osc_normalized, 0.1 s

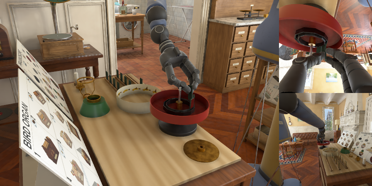R 641 52 154, -11 80 -59, -99 -12 2, 0, tips 0 -10 175, 15 10 178, -15 10 177. Camera 1069 731 493, -30 -86 -42, -94 33 0

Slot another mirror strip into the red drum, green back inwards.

[-0.002, 0.005, -0.018, 0.002, 0.010, -0.017, 1.00, 0.000, 0.000, 0.000, 0.000, 0.000, 0.000, 0.000, 0.000, 0.000]
